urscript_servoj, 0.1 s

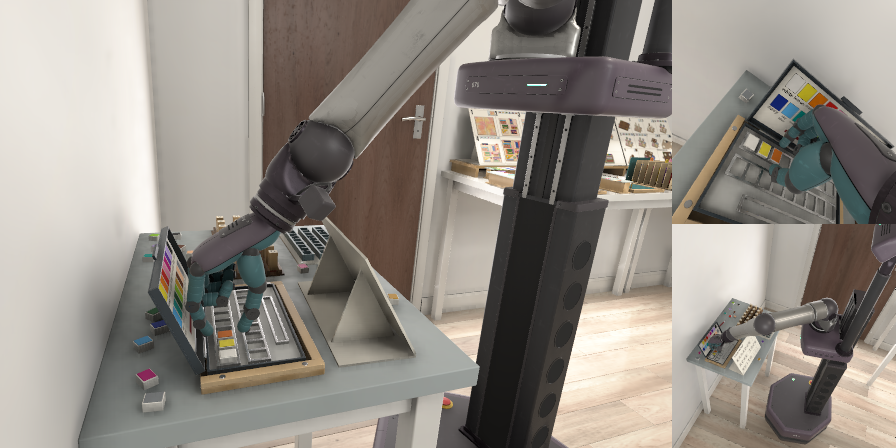R joints -36 85 -37 83 147 13 -90, 635 55 36, 0 0 -100, 96 -27 0, 15, tips 15 26 124, 15 68 125, 6 43 74, -10 41 66, -21 39 59. Torso joints 850. Base. Camera 774 505 300, -52 -81 -28, -85 53 5
servoj([-0.6207, 1.4838, -0.6505, 1.4515, 2.5586, 0.2353, -1.5733])
rq_move(216)
set_thumb([0.015, 0.026, 0.124])
set_index([0.015, 0.068, 0.125])
set_middle([0.006, 0.043, 0.074])
set_ring([-0.010, 0.041, 0.066])
set_little([-0.021, 0.039, 0.059])
set_torso([0.850])
set_base([0.000, 0.000, 0.0000])

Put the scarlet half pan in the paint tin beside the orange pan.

servoj([-0.6217, 1.4398, -0.6587, 1.5204, 2.5659, 0.2210, -1.5388])
rq_move(215)
set_index([0.015, 0.069, 0.125])
set_middle([0.006, 0.043, 0.073])
set_little([-0.022, 0.039, 0.058])
